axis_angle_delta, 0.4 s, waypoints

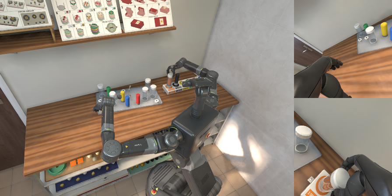R 588 -503 1014, 0 0 -100, 99 -16 0, 51, tips 14 12 124, 24 78 125, 7 78 125, -10 41 57, -21 40 52. L 511 339 1109, 0 0 -100, -100 0 0, 96, tips 15 12 123, 21 -106 124, 4 -106 125, -13 -107 122, -28 -104 102. Base. Camera -293 749 2064, 51 -53 -68, -70 -72 4

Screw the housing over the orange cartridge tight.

right position: -0.1 0.0 -0.1; rotation: 0.00 0.00 -1.00 49.7; gripper: 3.6; thumb: 0.3 1.6 -0.1; index: -0.1 -0.9 -0.1; middle: 0.0 -1.0 -0.2; ring: 0.0 0.0 0.0; little: 0.0 0.0 0.0
left position: 0.0 0.0 0.0
base: 0.0 0.0 0.0
